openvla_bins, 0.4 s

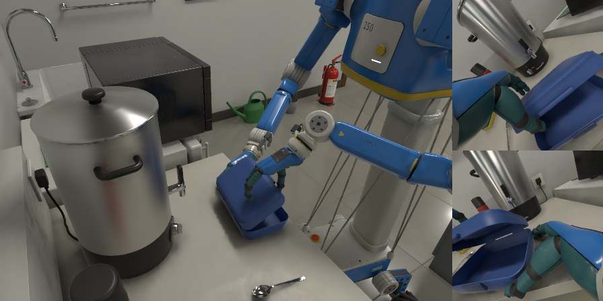R 51 118 982, 15 81 -56, -99 9 -13, 96, tips 15 -18 119, 21 113 120, 4 114 121. L 101 110 825, -14 85 50, 91 -8 40, 75, tips 15 -2 125, 21 -92 126, 4 -92 125. Base. Camera 668, 0 -83 -56

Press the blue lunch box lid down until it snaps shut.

128 128 128 128 128 128 255 128 129 129 128 128 128 128 127 129 143 142 146 120 117 145 198 128 128 128 128 128 128 128 128 128 128 128 128
